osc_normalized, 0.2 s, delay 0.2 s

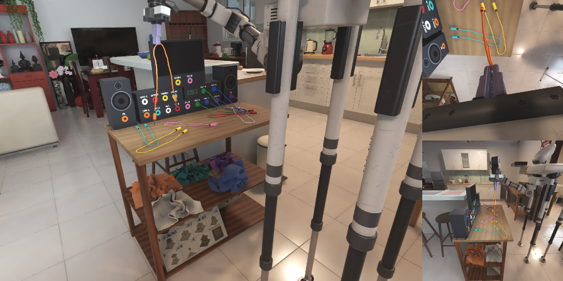R 670 258 1215, -4 16 -99, -96 -29 -1, 3. Base. Camera -313 671 1209, 77 -51 -39, -57 -82 -5

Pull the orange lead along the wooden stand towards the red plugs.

[0.018, -0.006, 0.093, -0.001, 0.003, 0.111, 0.93, 0.000, 0.000, 0.000]
